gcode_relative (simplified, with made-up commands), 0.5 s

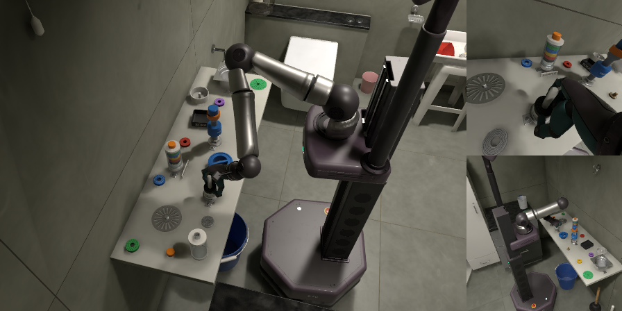R 472 159 875, 27 24 -93, 66 -75 0, 25, tips 16 19 107, 16 74 107, 6 44 64, -10 42 58, -22 41 53. Base. Camera 285 961 2070, 8 -63 -77, -99 -12 0

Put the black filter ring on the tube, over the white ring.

G91 G1 X0.0 Y0.0 Z0.0 A0.0 B0.0 C0.0 S33.2
M100 (thumb) -1.6 -7.9 3.5
M100 (index) -1.2 7.1 2.5
M100 (middle) 0.0 -0.1 1.0
M100 (ring) 0.2 -0.2 1.2
M100 (little) -0.3 0.0 1.1
